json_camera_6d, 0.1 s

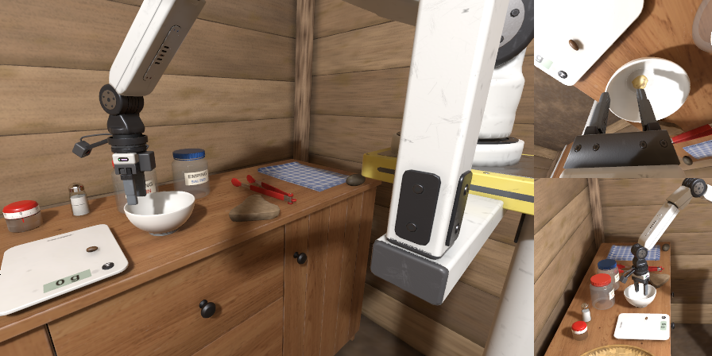R -271 35 540, 0 96 28, -10 -28 95, 39. Camera 287, -1 -96 -29
{"arm": {"position": [-0.271, 0.035, 0.540], "rotation": [-0.995, 0.031, -0.095, -0.100, -0.281, 0.955], "gripper": 0.039}}

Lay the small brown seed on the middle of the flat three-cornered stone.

{"arm": {"position": [-0.295, 0.044, 0.507], "rotation": [-0.969, 0.073, -0.234, -0.246, -0.273, 0.930], "gripper": 0.036}}
